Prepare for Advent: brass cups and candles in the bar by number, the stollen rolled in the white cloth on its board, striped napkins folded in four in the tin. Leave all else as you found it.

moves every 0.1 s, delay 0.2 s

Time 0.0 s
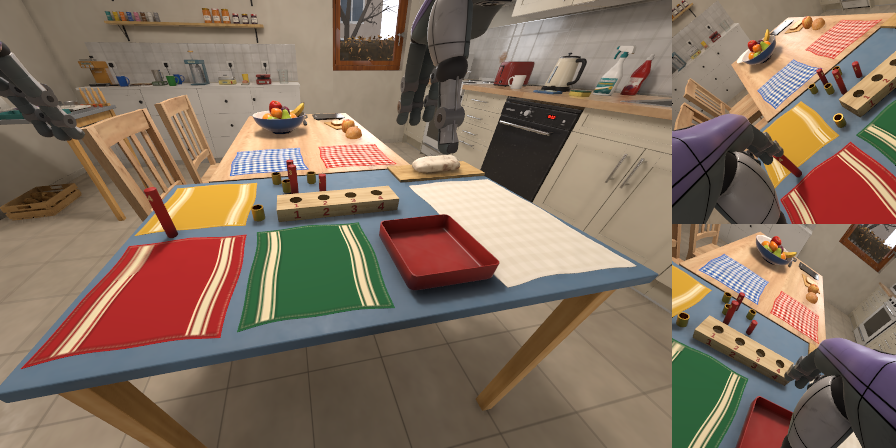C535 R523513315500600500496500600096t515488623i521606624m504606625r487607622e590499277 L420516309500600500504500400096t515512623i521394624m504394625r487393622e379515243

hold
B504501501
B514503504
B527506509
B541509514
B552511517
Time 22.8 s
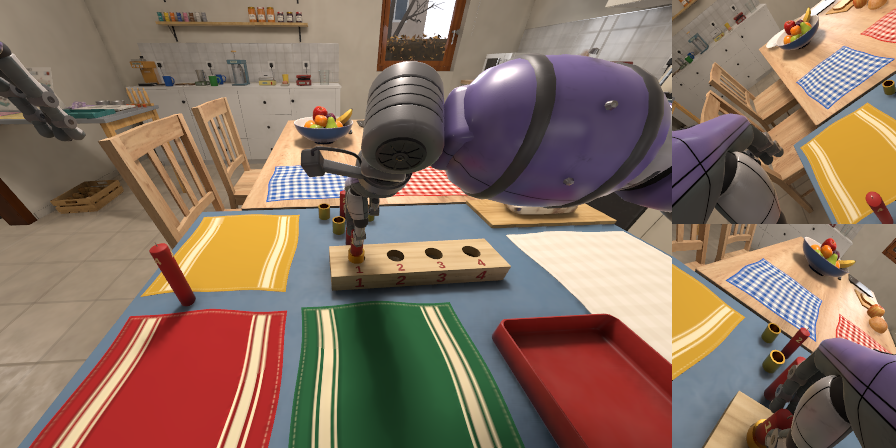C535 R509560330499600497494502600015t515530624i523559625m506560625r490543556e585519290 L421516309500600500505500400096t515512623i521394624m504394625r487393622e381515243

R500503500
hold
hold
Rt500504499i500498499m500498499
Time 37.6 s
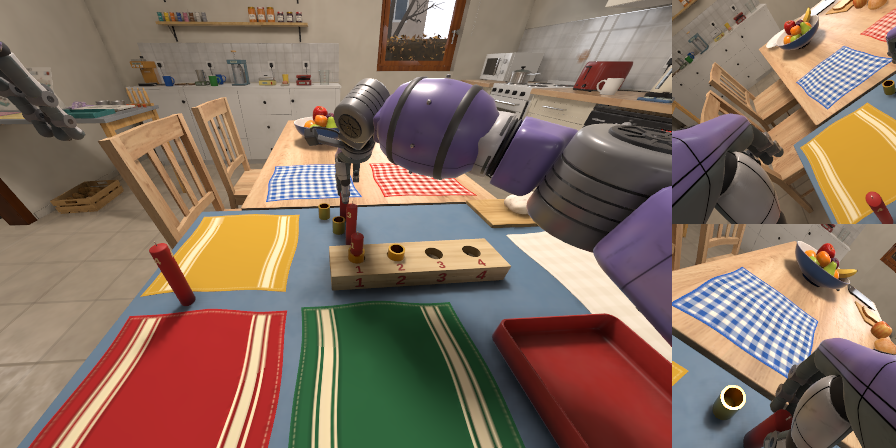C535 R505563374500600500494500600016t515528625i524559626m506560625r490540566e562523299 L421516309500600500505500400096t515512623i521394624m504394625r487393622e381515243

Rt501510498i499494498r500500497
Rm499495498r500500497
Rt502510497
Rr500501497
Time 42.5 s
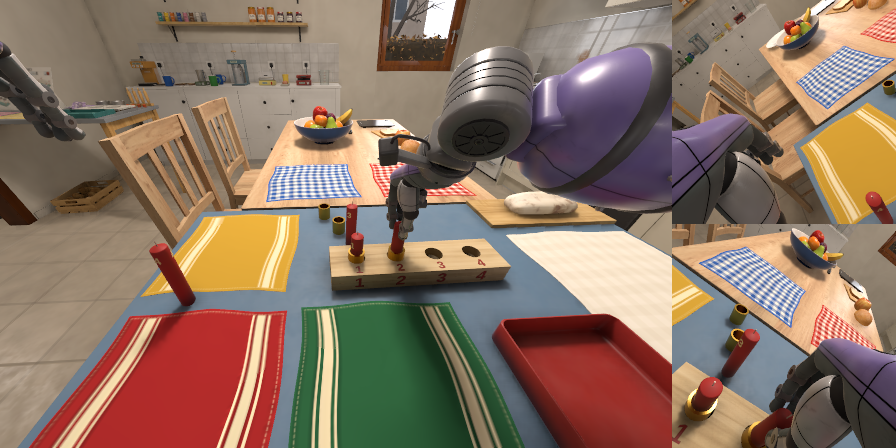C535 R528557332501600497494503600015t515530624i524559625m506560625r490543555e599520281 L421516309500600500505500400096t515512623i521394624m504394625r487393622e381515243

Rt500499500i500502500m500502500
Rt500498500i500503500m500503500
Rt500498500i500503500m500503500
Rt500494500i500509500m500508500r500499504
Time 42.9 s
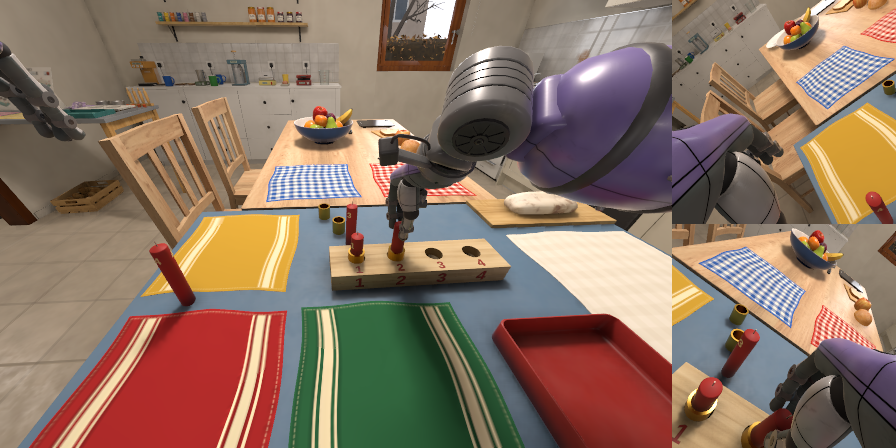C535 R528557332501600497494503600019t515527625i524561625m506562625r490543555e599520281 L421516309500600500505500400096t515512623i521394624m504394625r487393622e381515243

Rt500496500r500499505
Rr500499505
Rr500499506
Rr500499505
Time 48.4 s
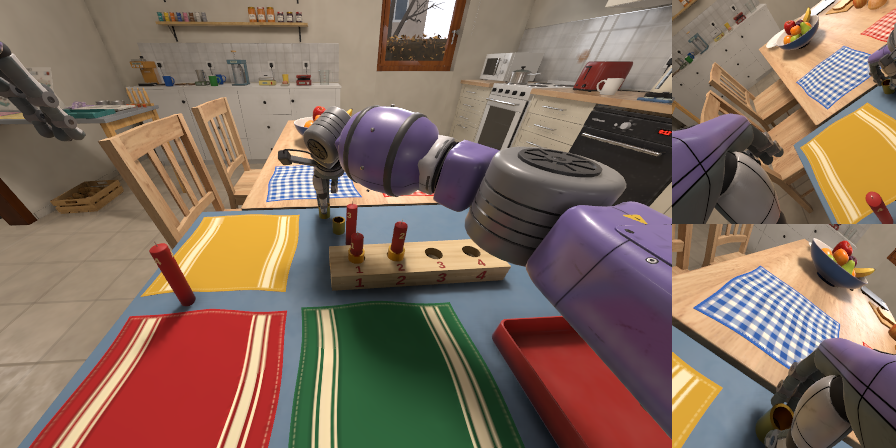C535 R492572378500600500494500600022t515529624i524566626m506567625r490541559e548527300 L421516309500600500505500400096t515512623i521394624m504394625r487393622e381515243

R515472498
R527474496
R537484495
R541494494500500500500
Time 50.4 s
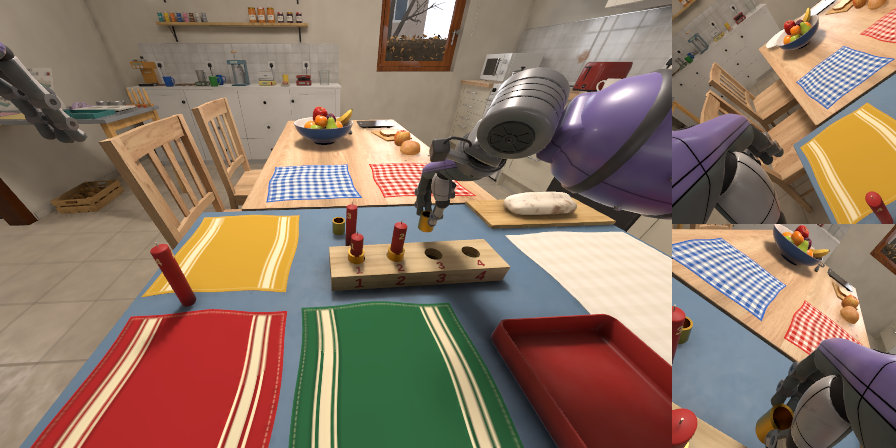C535 R545560342500600501494499600022t515529624i524566626m506567625r490542556e609524272 L421516309500600500505500400096t515512623i521394624m504394625r487393622e381515243

R501509486
R500509495
R500506499
hold
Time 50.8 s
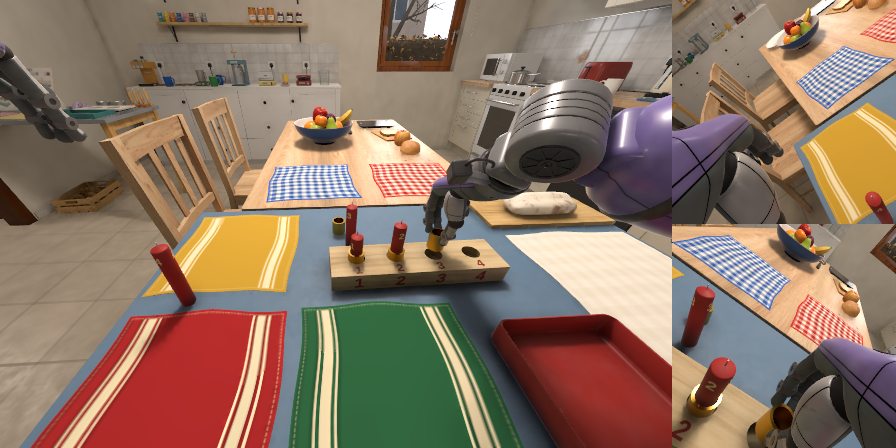C535 R546563333500600500494500600022t515529624i524566626m506567625r490542556e612525269 L421516309500600500505500400096t515512623i521394624m504394625r487393622e381515243

R500500500
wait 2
R500502499501500501500
R500503499502500502500
R500503499
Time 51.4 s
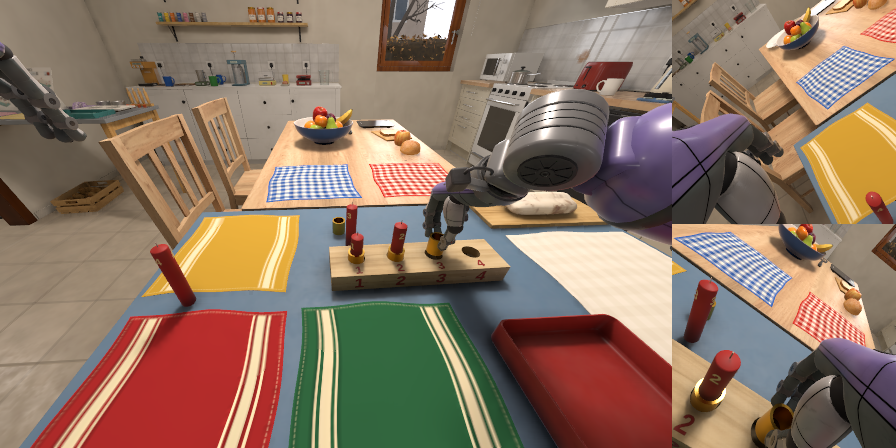C535 R546564333500600500494500600022t515529624i524566626m506567625r490542556e612526268 L421516309500600500505500400096t515512623i521394624m504394625r487393622e381515243

R500503500
R500503500501500500500
R500504500
R500506499t502514496i498491497r500501500
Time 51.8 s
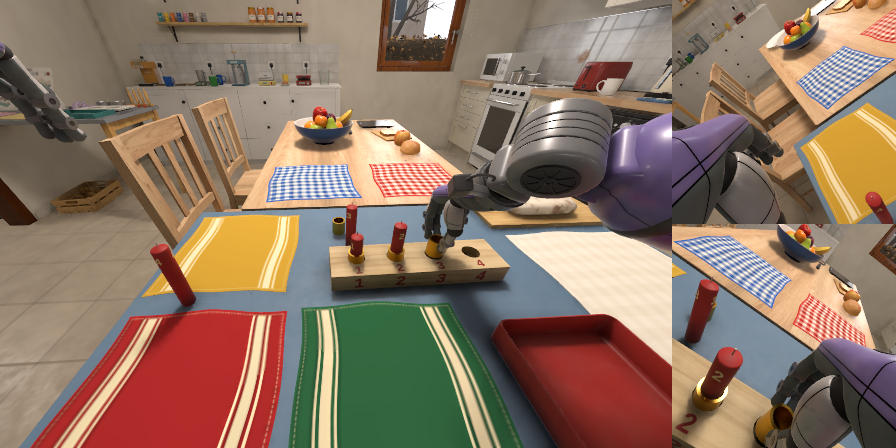C535 R546565333498600502494498600022t515529624i524566626m506567625r490542556e613527267 L421516309500600500505500400096t515512623i521394624m504394625r487393622e381515243

R500508500
R500509500
R500508500
R500505500
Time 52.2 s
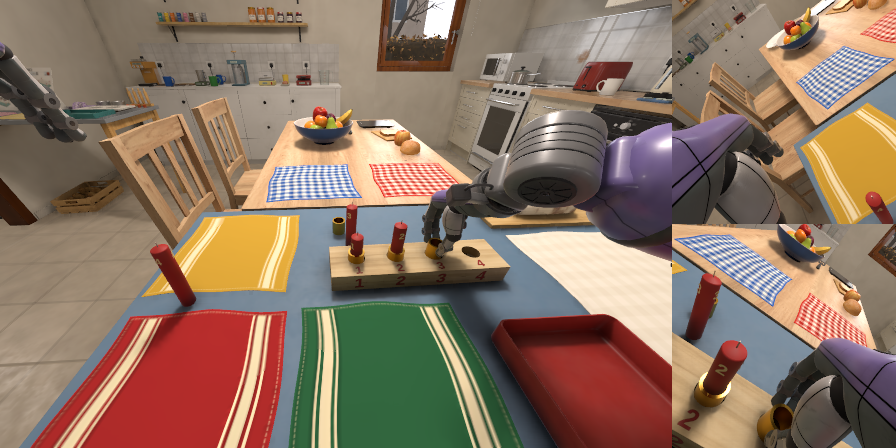C535 R546568333498600503494497600022t515529624i524565625m506567625r490543556e613528267 L421516309500600500505500400096t515512623i521394624m504394625r487393622e381515243

hold
hold
Rt501511497i499494498m500495498
Rt500504499i500498499m500498499
Rt500499500i500501500m500501500
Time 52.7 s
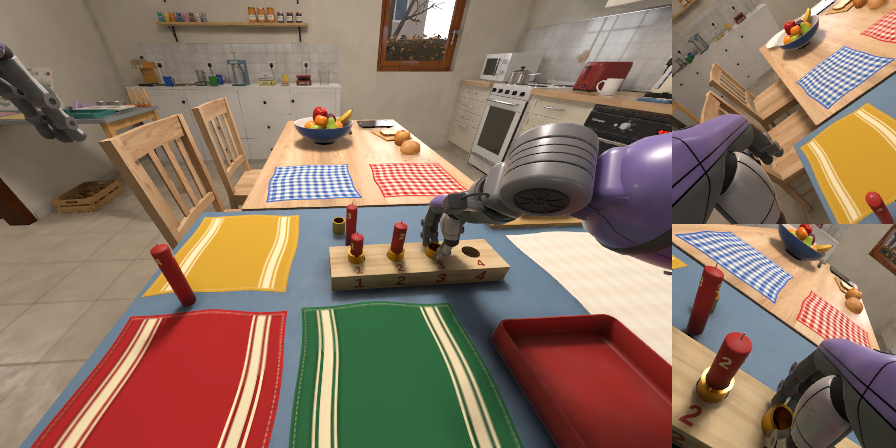C535 R546570333498600503494497600022t515529624i524565625m506567625r490543556e613528267 L421516309500600500505500400096t515512623i521394624m504394625r487393622e381515243

Rt500499500i500501500
Rt500498500i500502500m500502500
Rt500498500i500502500m500503500
Rt500494500i500506500m500506500r500499501
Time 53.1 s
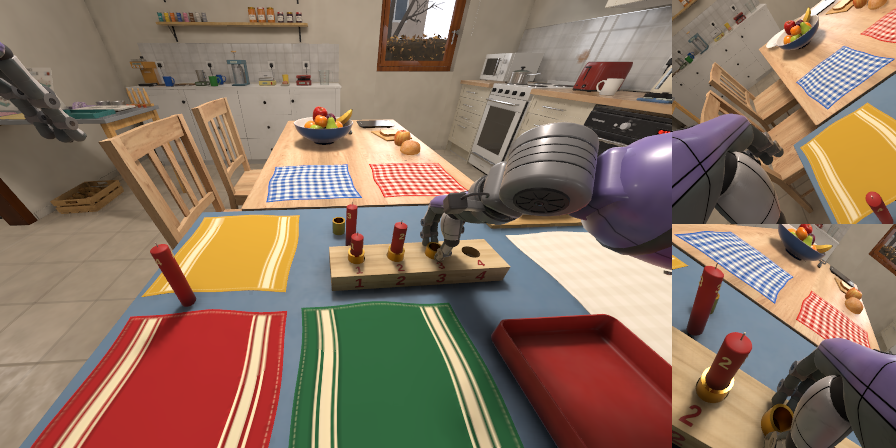C535 R546570333498600503494497600026t515526625i524567625m506568625r490543556e613528267 L421516309500600500505500400096t515512623i521394624m504394625r487393622e381515243

Rr500499505
Rm500502500r500499505
Rr500499505
Rr500499505
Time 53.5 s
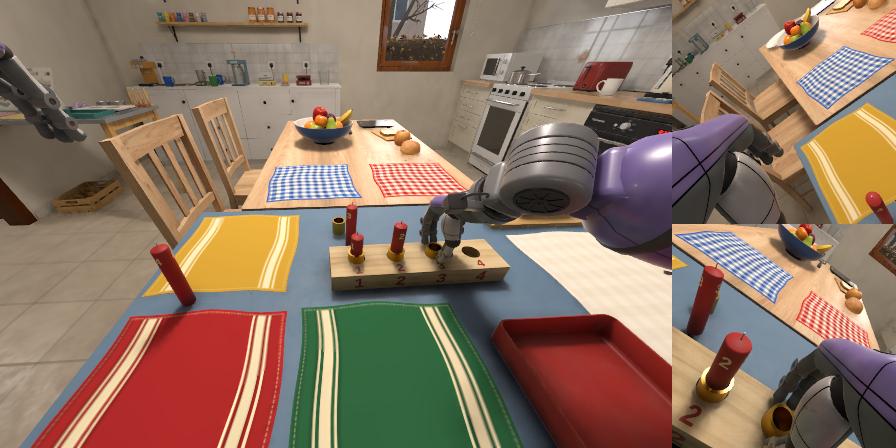C535 R546570333498600503494497600037t515521625i524573625m506574625r490542560e613528267 L421516309500600500505500400096t515512623i521394624m504394625r487393622e381515243

Rr500499504
Rr500499503
hold
hold
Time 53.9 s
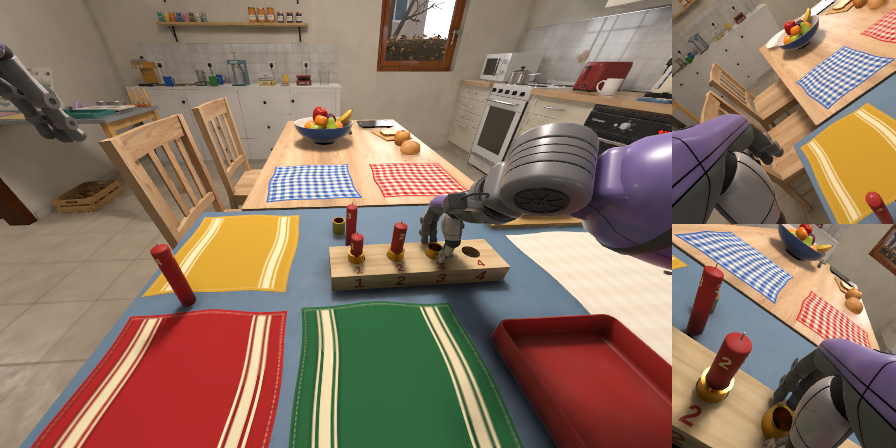C535 R546570333498600503494497600037t515521625i524573625m506573625r490540565e613528267 L421516309500600500505500400096t515512623i521394624m504394625r487393622e381515243

R500494500
R500487500
R500478502
R499472506
R497466513499500499500e491484511
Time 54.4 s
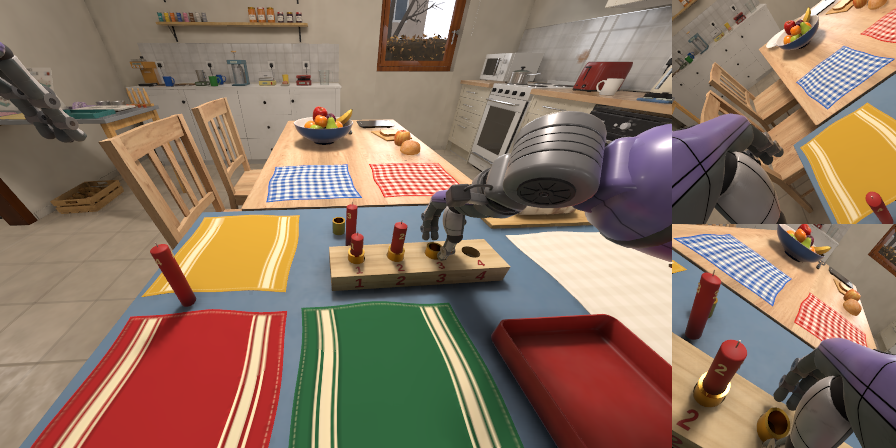C535 R546565333498600503494497600037t515521625i524573625m506573625r490540566e613527267 L421516309500600500505500400096t515512623i521394624m504394625r487393622e381515243

R495464520498500499500e484481517
R487466522498500499500e478481523
R477470522499500499500
R466483517
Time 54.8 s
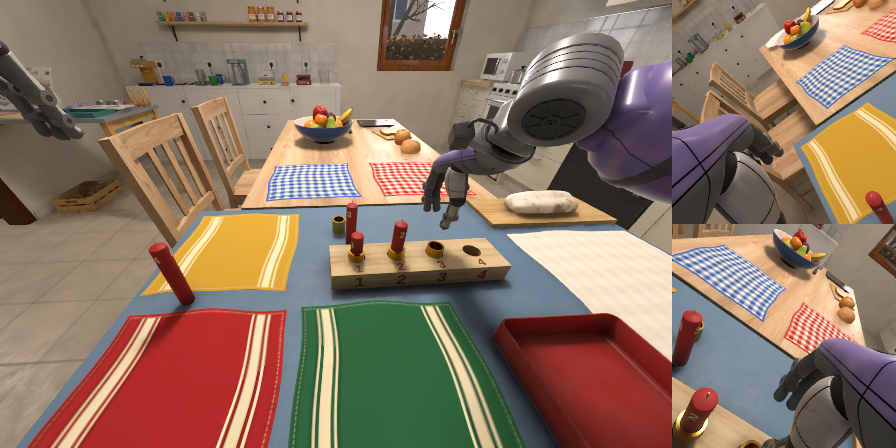C535 R544550340499600500494500600037t515521625i524573625m506573625r490540566e607519273 L421515309500600500505500400096t515512623i521394624m504394625r487393622e381514243

R459492514
R455498511
R455500510
R455500509
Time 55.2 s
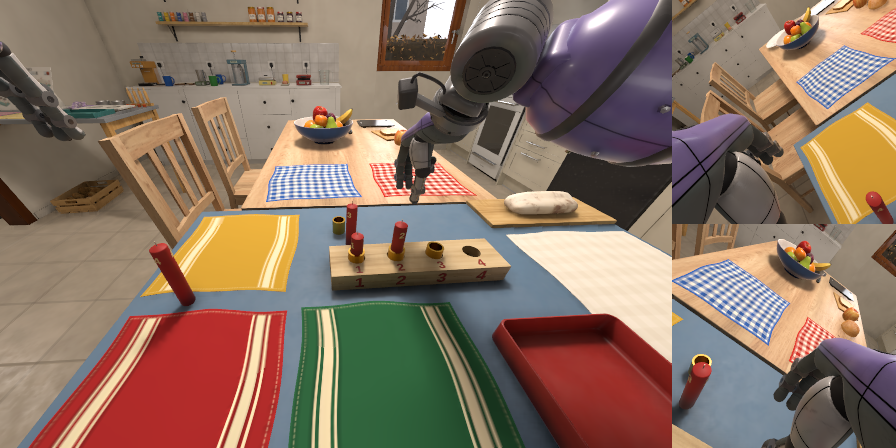C535 R528545346500600500494500600037t515521625i524573625m506573625r490540566e594515284 L421516309500600500505500400096t515512623i521394624m504394625r487393622e381515243

R455502509
R463511507
R476521505
R488526502e493508505
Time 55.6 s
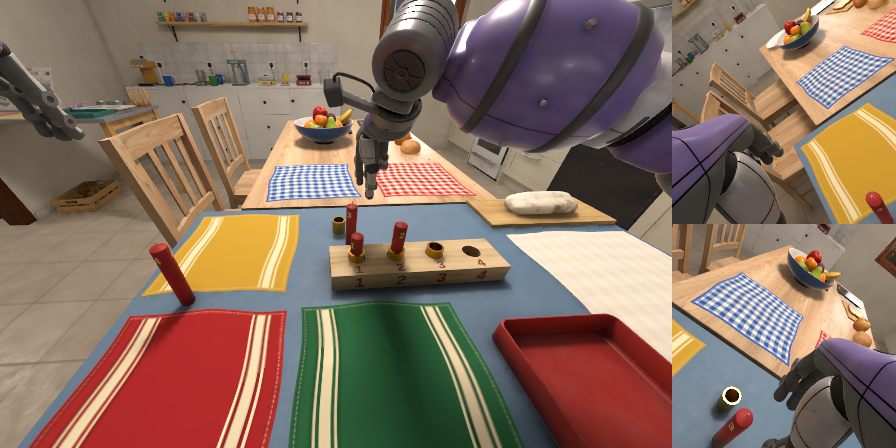C535 R511547349500600500494500600037t515521625i524573625m506573625r490540566e579514292 L421516309500600500505500400096t515512623i521394624m504394625r487393622e381515243

R496525501
R500520500
R500514500
R500507500
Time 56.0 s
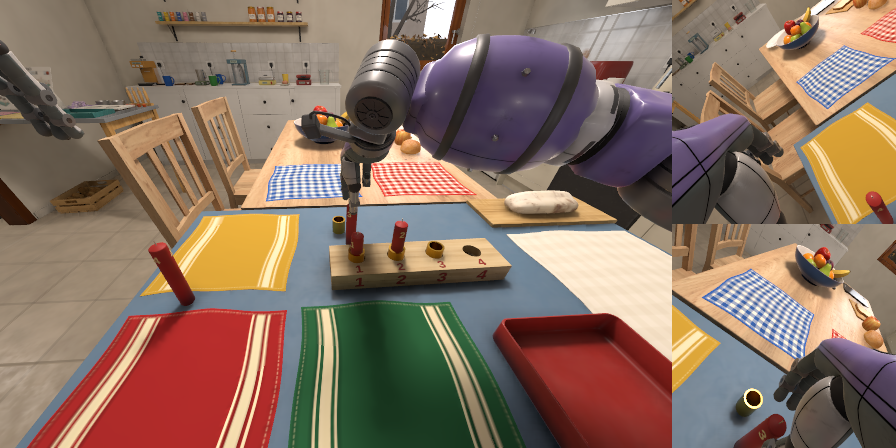C535 R508556350500600500494500600037t515521625i524573625m506573625r490540566e578517293 L421515309500600500505500400096t515512623i521394624m504394625r487393622e381515243

hold
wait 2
Rt500505500i500495500m500495500
hold
Rt500505500i500495500m500495500
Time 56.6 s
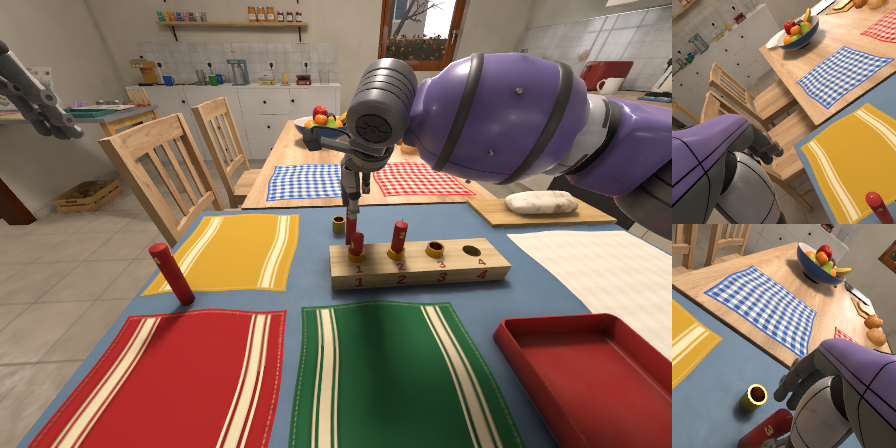C535 R508558350500600500494500600037t515521625i524573625m506573625r490540566e578518293 L421515309500600500505500400096t515512623i521394624m504394625r487393622e381515243

Rt500505500i500495500m500495500
Rt500504500i500495500m500495500
Rt500505500i500495500m500495500
Rt500504500i500495500m500495500
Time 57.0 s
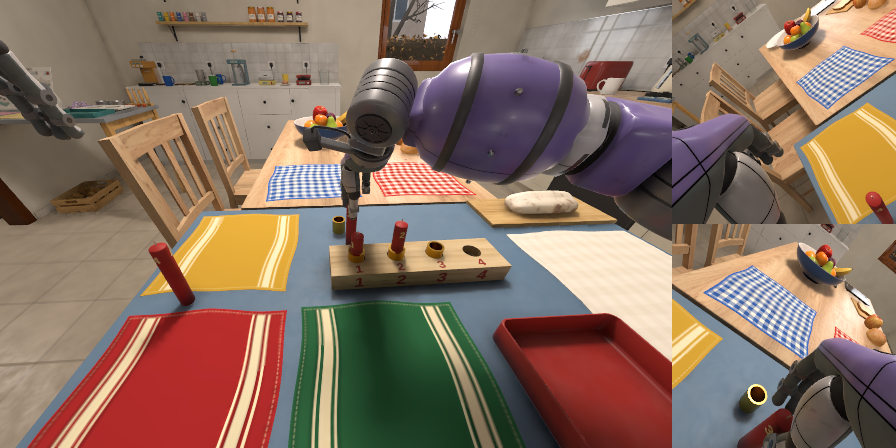C535 R508558350500600500494500600024t515527625i524566625m506566625r490540566e578518293 L421515309500600500505500400096t515512623i521394624m504394625r487393622e381515243

Rt500505500i500495500m500495500
Rt499499500i500494500m500500499
Rt500503499i499499499m500499499
Rt500509498i499498499m500496499
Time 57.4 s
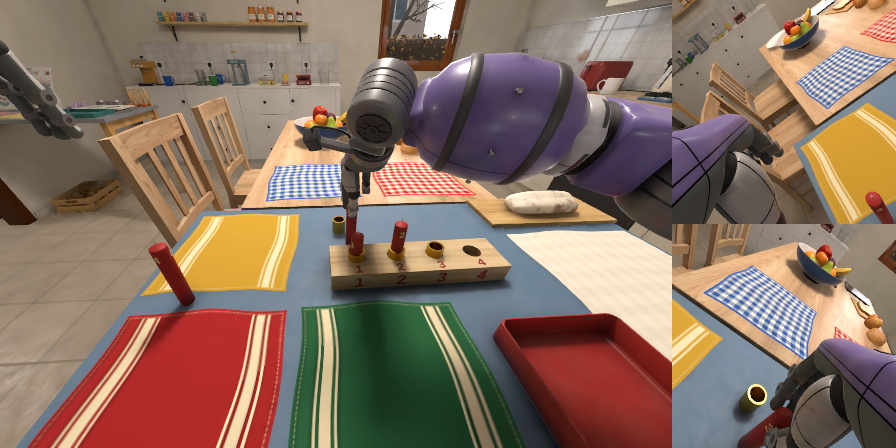C535 R508558350500600500494500600016t516530625i524561626m506562626r490540566e578518293 L421515309500600500505500400096t515512623i521394624m504394625r487393622e381515243

Rt501515496i499496498m500494498r500500497
Rt501512497
Rr500500497
Rm499494498r500500497
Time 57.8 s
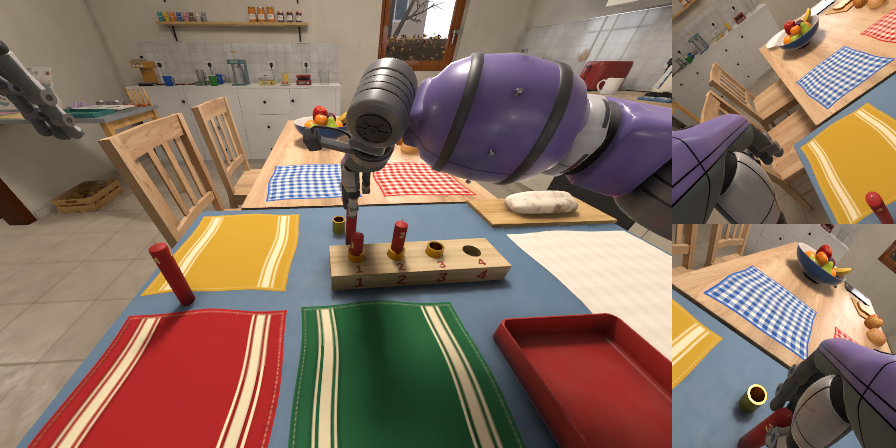C535 R508558350500600500494500600015t515531625i524560625m507562625r490540564e578518293 L421515309500600500505500400096t515512623i521394624m504394625r487393622e381515243

Rt501511497
Rt501512497r500500497
R500497500m500493497r500501497
R500491500
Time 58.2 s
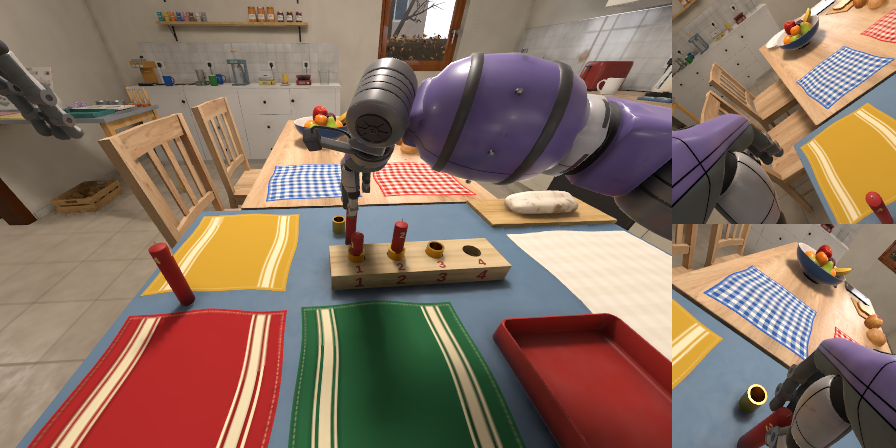C535 R508558350500600500494500600014t515531625i524560625m506562625r490540561e578518293 L421515309500600500505500400096t515512623i521394624m504394625r487393622e381515243

R501482500i499495498r500501498
R503475500r500501498
R511472500500502500500
R522475499500506500500
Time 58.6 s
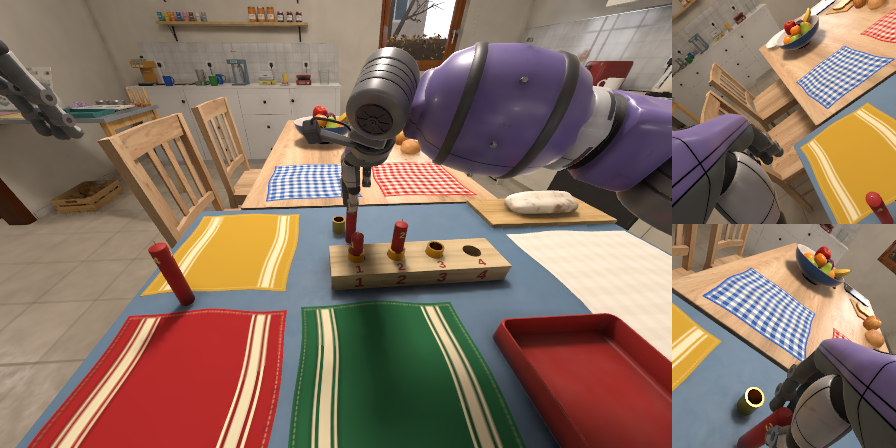C535 R508553350500600500494500600014t516531625i524560625m506561625r490541557e578515293 L421515309500600500505500400096t515512623i521394624m504394625r487393622e381515243

R534480499500509500500r500501499
R540488498500510500500
R545491498500511500500
R545494497500512500500
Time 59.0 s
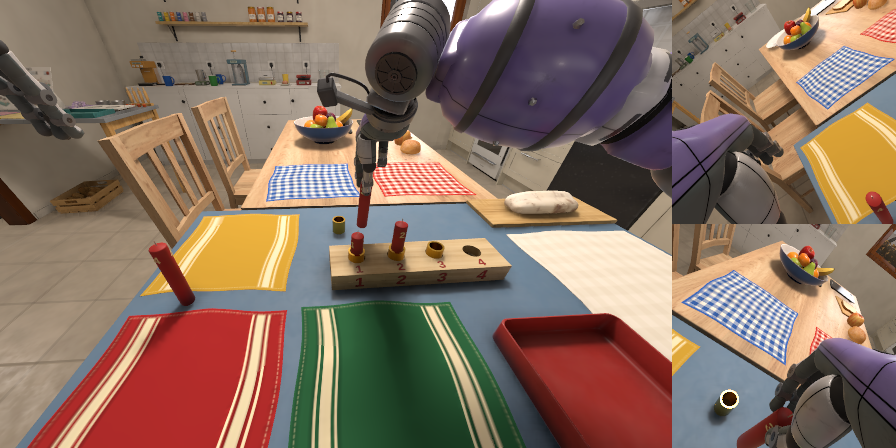C535 R518544349500600500502500600014t516531625i524560625m506561625r490542556e585512289 L421515309500600500505500400096t515512623i521394624m504394625r487393622e381515243

R544494495500512500500
R542494489499513500500
R534495481499512500500
R524498472500511499500e519496483
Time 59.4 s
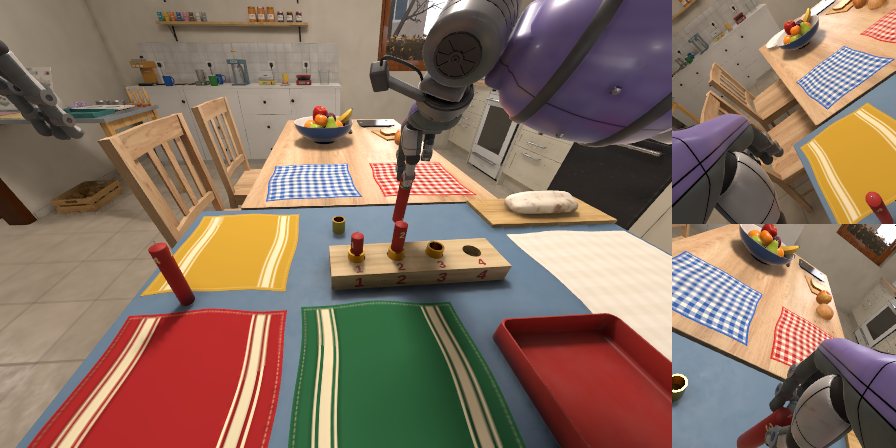C535 R536541348499600501519499598014t516531625i524560625m506561625r490543556e595513283 L421515309500600500505500400096t515512623i521394624m504394625r487393622e381515243

R514501470500509499500t500514496m500492497
R507502473500507500500t501515495i498494498
R504506481499504500500
R502508490
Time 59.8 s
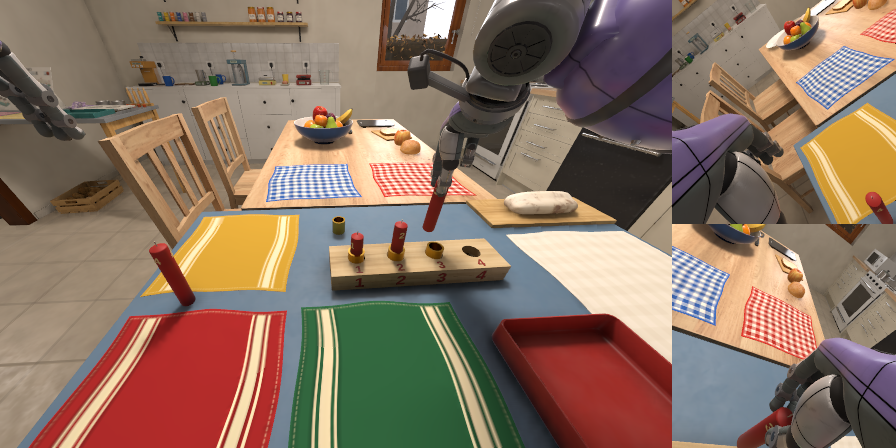C535 R545541337500600501533499594014t516532625i524560625m506561625r490543556e602512277 L421516309500600500505500400096t515512623i521394624m504394625r487393622e381515243

R500508496m500491496
hold
R500501500
hold
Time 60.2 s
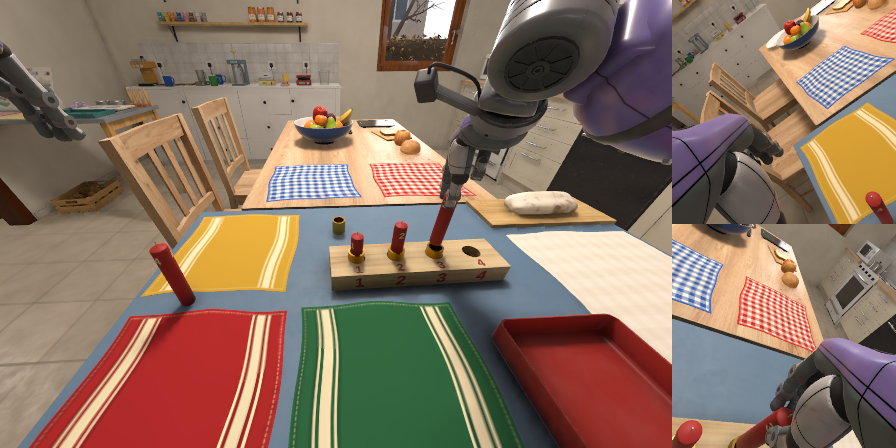C535 R546544333500600500535500594014t516532624i524560625m507561625r490543556e603514276 L421516309500600500505500400096t515512623i521394624m504394625r487393622e381515243

hold
R500501501499500499500
R499503501499500498500
hold
R500503500500500499500
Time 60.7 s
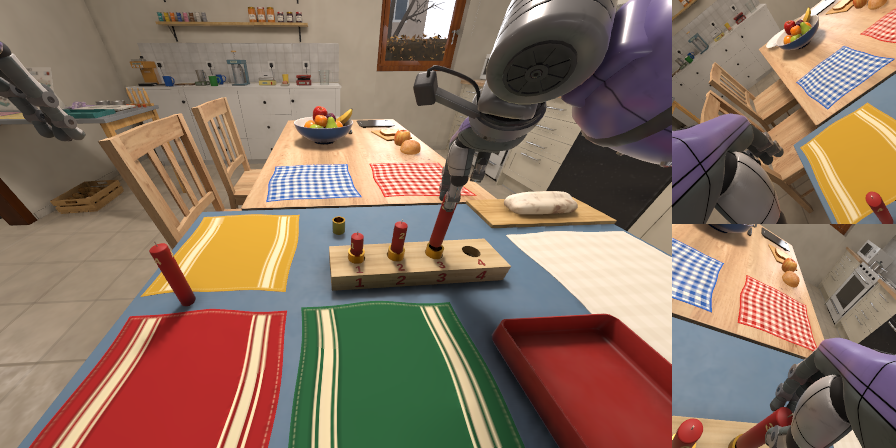C535 R546544333501600499535500594014t516532624i524560625m507561625r490543556e602513276 L421516309500600500505500400096t515512623i521394624m504394625r487393622e381515243

R501503500
R500504500
R500505500
R500507500
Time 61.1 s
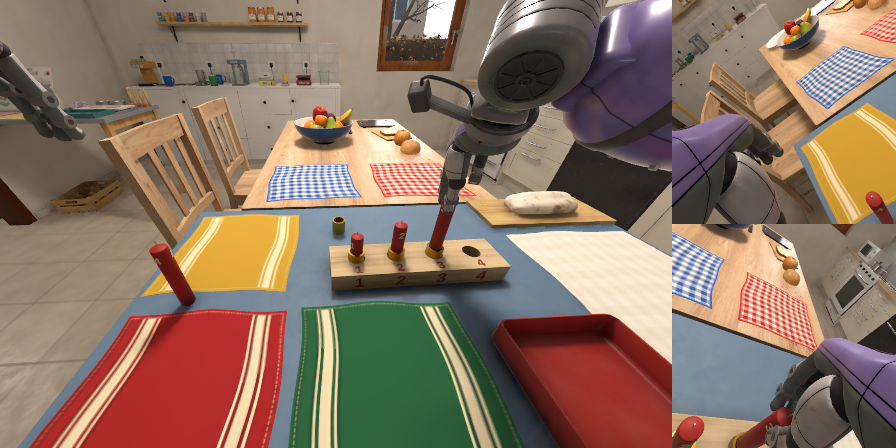C535 R546546333502600499535500594014t516532624i524560625m507561625r490543556e602514277 L421516309500600500505500400096t515512623i521394624m504394625r487393622e381515243

R500508500
R500508500t500515495i499495499m499491496
R500508500
R500508500
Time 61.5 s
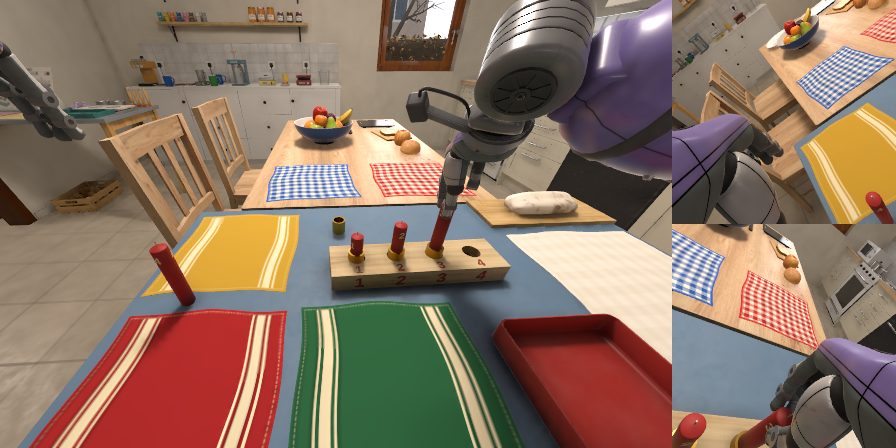C535 R546549333502600499535500594014t516532624i524560625m507561625r490543556e603515277 L421516309500600500505500400096t515512623i521394624m504394625r487393622e381515243

R500507500
R500505500
hold
hold
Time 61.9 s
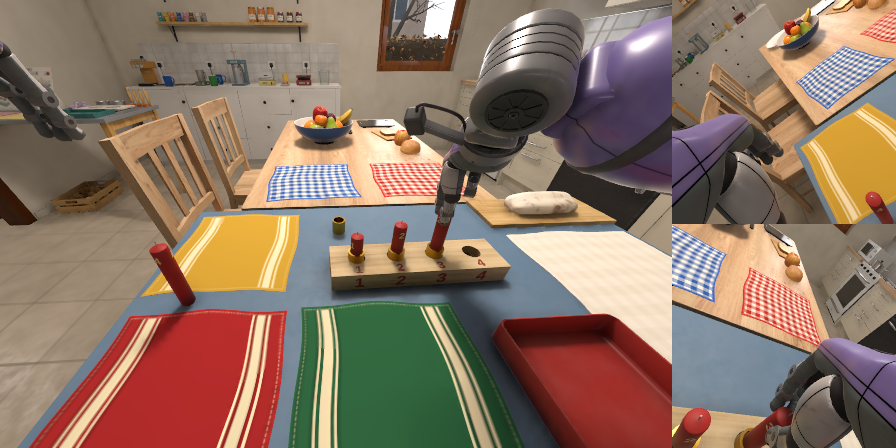C535 R546552333502600499535500594014t516532624i524560625m506561625r490543556e603517277 L421516309500600500505500400096t515512623i521394624m504394625r487393622e381515243

hold
R500500500t500507498i500497499m500495498
Rt501500500i500499500m500499500
Rt500499500i500501500m500501500
Rt500499500i500502500m500502500
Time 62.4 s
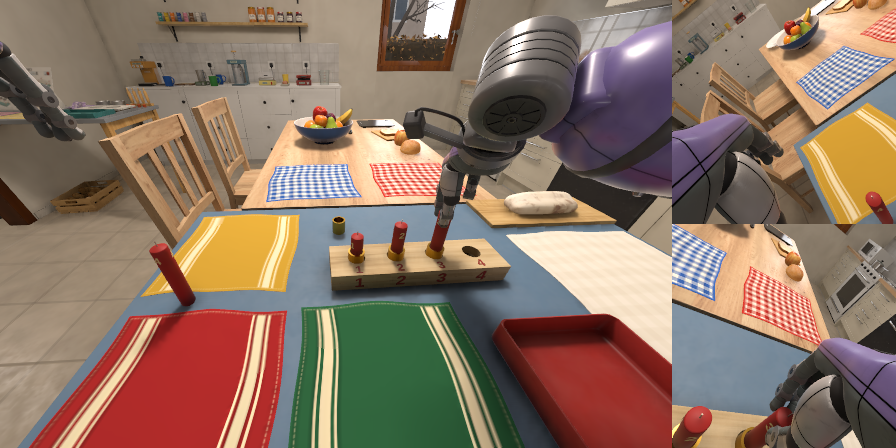C535 R546552333502600499535500594016t516530625i524560626m506562625r490543556e603517277 L421516309500600500505500400096t515512623i521394624m504394625r487393622e381515243

Rt500499500i500503500m500503500
Rt500498500i500503500m500503500
Rt500493500i500508500m500507500r500499504
Rt499494500r500497506
Rm500504500r500498508
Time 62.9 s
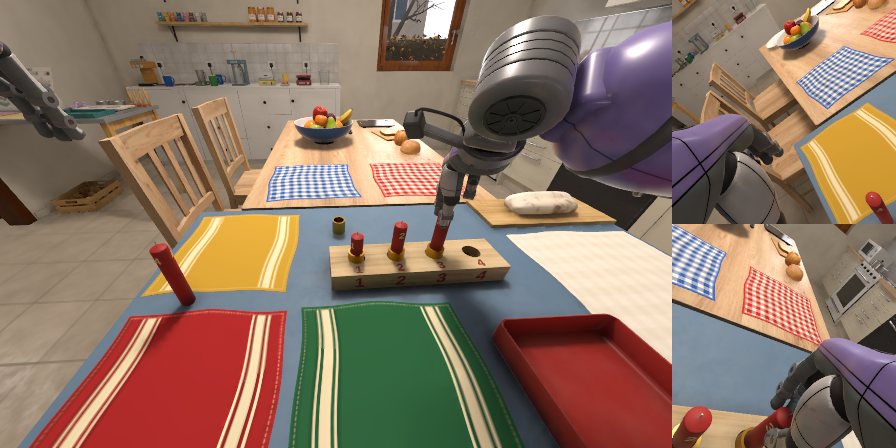C535 R546552333502600499535500594021t516528625i524564626m506565625r490543556e603517277 L421516309500600500505500400096t515512623i521394624m504394625r487393622e381515243

hold
Rr500500504
hold
hold
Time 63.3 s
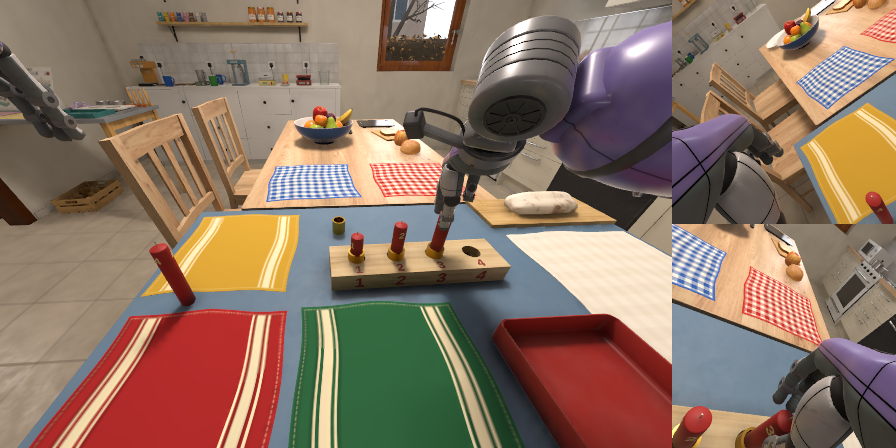C535 R546552333502600499535500594032t515523625i524570626m506570625r490540564e603517277 L421516309500600500505500400096t515512623i521394624m504394625r487393622e381515243

Rr500500501
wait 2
R500494500t500495500i500505500m500505500
R500487500
R500478500
R498473501
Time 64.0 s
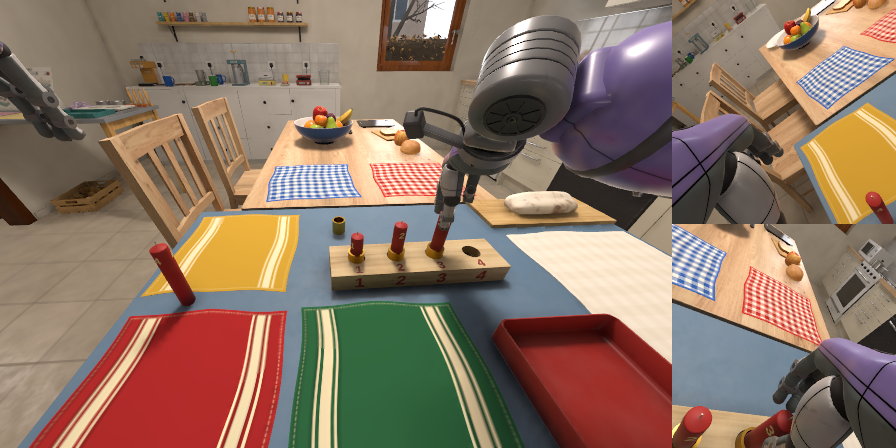C535 R546551333502600499535500594037t515521625i524573626m506573626r490540566e603516277 L421516309500600500505500400096t515512623i521394624m504394625r487393622e381515243

R490474506500498500500m500501500
R480481513500495500500e482486511
R470491520500492500500
R464500524500490500500
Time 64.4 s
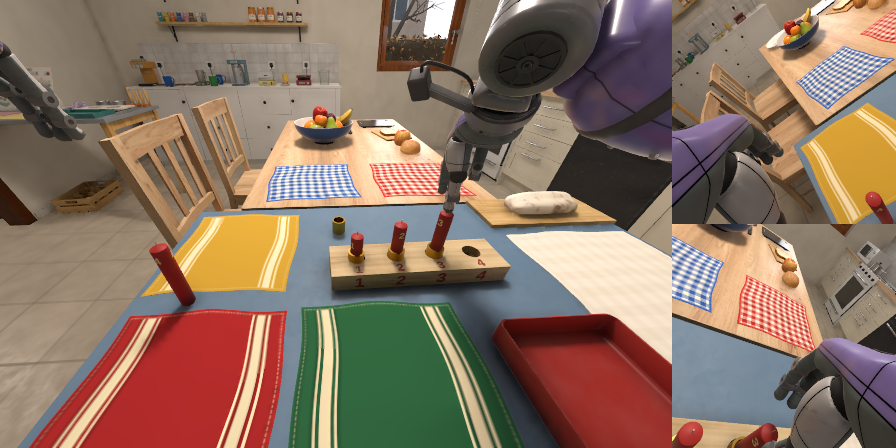C535 R543541335502600499534500594042t515518625i524575626m506576626r490540566e598511279 L421516309500600500505500400096t515512623i521394624m504394625r487393622e381515243

R463505525500489501500
R463506524501489501500
R462506524501490501500
R462506525501490501500
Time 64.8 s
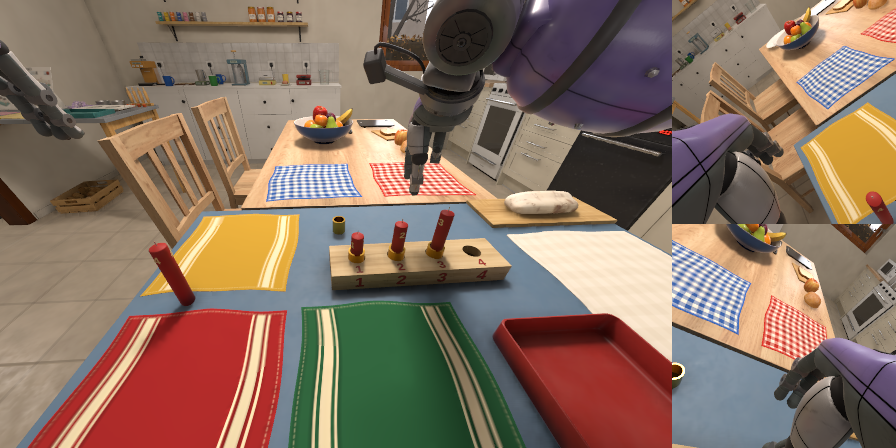C535 R529540344502600499520501598043t515518625i524575626m506576626r490540566e587510287 L421516309500600500505500400096t515512623i521394624m504394625r487393622e381515243

R463507525501489501500
R464510524501488501500
R467516522501489501500
R472524519501491501500
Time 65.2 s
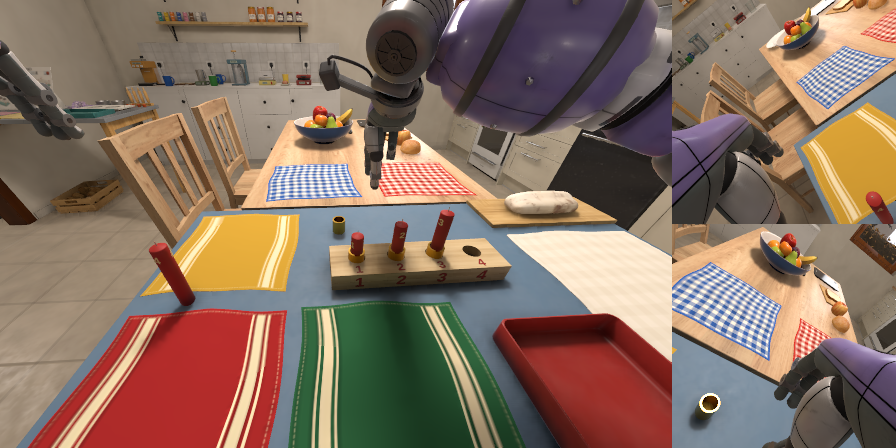C535 R514543354501600499505501600043t515518625i524575626m506576626r490540566e575512293 L421516309500600500505500400096t515512623i521394624m504394625r487393622e381515243

R478533515501494501500
R485539510
R492540505
R497540502500500500500
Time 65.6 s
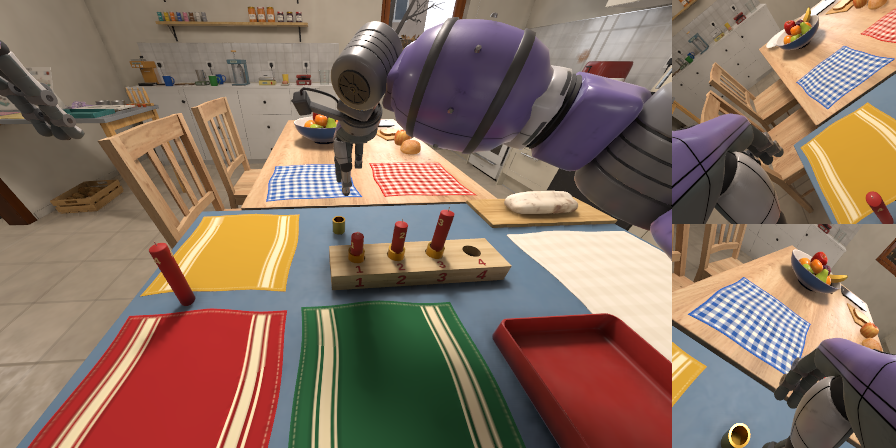C535 R503554361500600500494500600043t515518625i524575626m506576626r490540566e568518297 L421516309500600500505500400096t515512623i521394624m504394625r487393622e381515243

R499533500
R500528500
R500520500
R501513500
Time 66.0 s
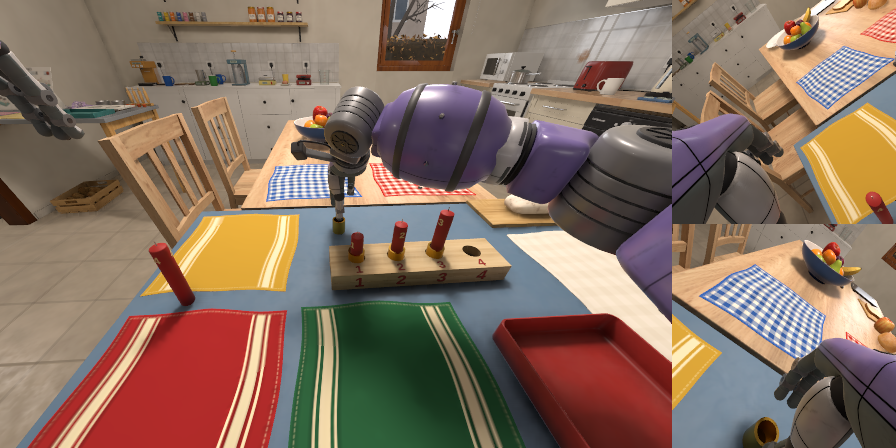C535 R501569362500600500494500600043t515518625i524575626m506576626r490540566e568525298 L421516309500600500505500400096t515512623i521394624m504394625r487393622e381515243

R501507500
hold
hold
R500500500
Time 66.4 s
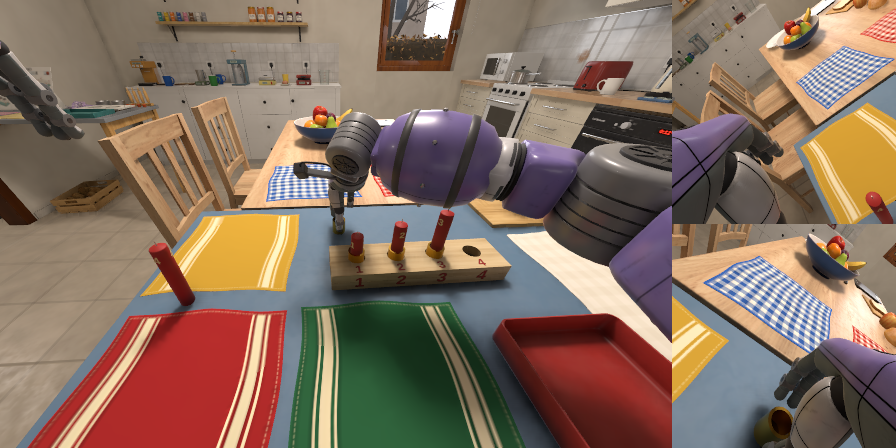C535 R501573362500600500494500600043t515518625i524575626m506576626r490540566e568527298 L421516309500600500505500400096t515512623i521394624m504394625r487393622e381515243

Rt500504500i500497500m500497500
Rt500506500i500494500m500495500
Rt500506500m500495500
Rt500505500i500494500m500494500
Rt500505500i500494500m500494500
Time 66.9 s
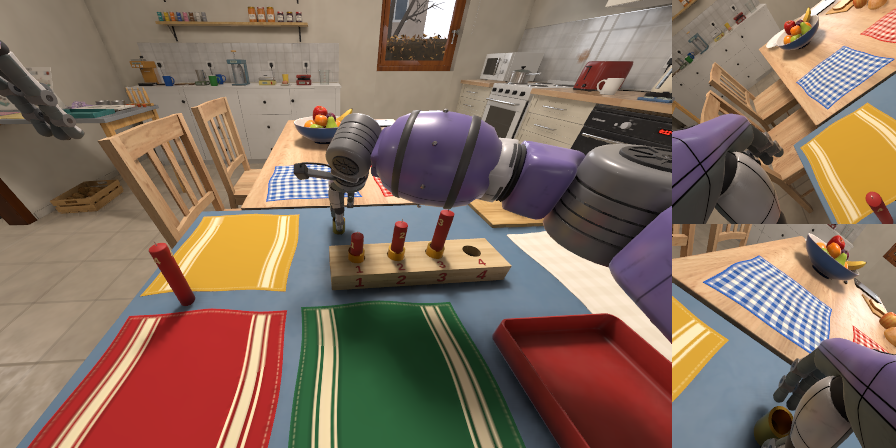C535 R501573362500600500494500600033t515523625i524570626m506572626r490540566e568527298 L421516309500600500505500400096t515512623i521394624m504394625r487393622e381515243

Rt500505500i500494500m500494500
Rt500505500i500494500m500494500
Rt500504499i499498499m500498499
Rt501510497i499496498m500497498r500500498
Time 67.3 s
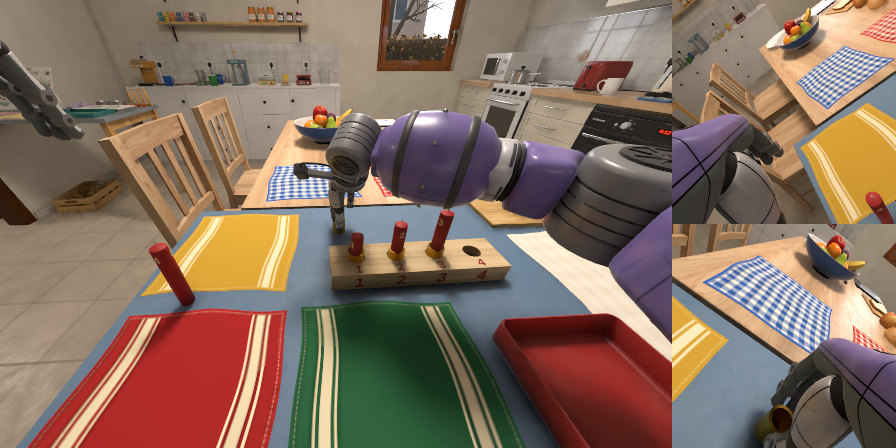C535 R501573362500600500494500600024t515526625i524565626m506566626r490540566e568527298 L421516309500600500505500400096t515512623i521394624m504394625r487393622e381515243

Rt501515495i499494498m500495497r500500497
Rt501515495i499493498m500494497
Rt501514496i499492498m500492497r500500497
Rr500500497
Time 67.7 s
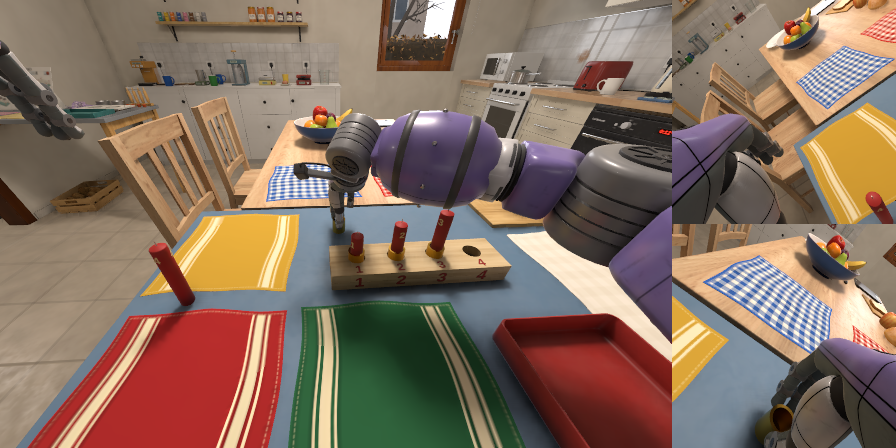C535 R501573362500600500494500600023t515528624i524565625m506566625r490540563e568527298 L421516309500600500505500400096t515512623i521394624m504394625r487393622e381515243

hold
Rt502514497r500500497
R500499500
R500493500r500501497
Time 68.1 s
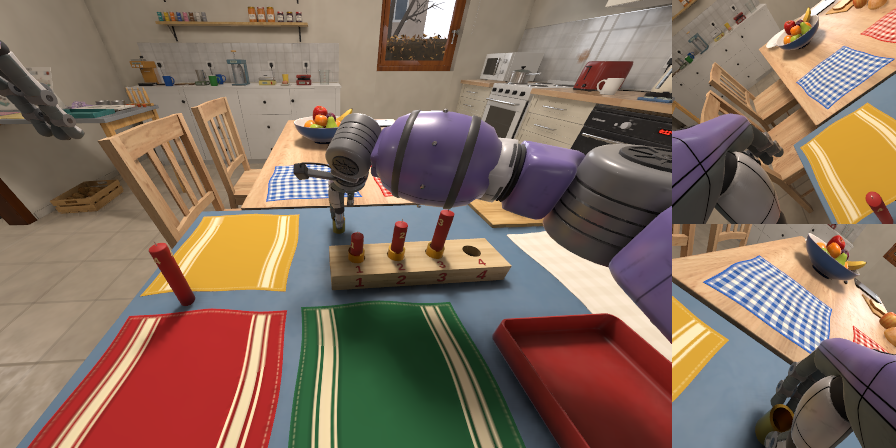C535 R501573362500600500494500600022t515528624i524564625m507566625r490540560e568527298 L421516309500600500505500400096t515512623i521394624m504394625r487393622e381515243

R500486501
R500477501
R502472501m499493498r500501499
R512468502
